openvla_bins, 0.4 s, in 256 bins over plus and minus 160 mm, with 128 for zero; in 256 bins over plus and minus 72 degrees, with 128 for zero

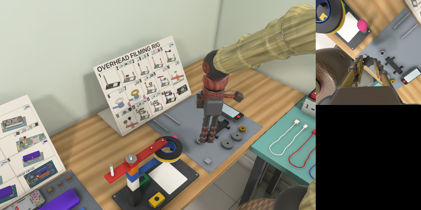R 167 98 918, 0 76 65, 0 -65 76, 33. Base. Camera 795, 0 -77 -64

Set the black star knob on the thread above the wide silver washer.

88 110 72 129 89 96 48 128 128 128
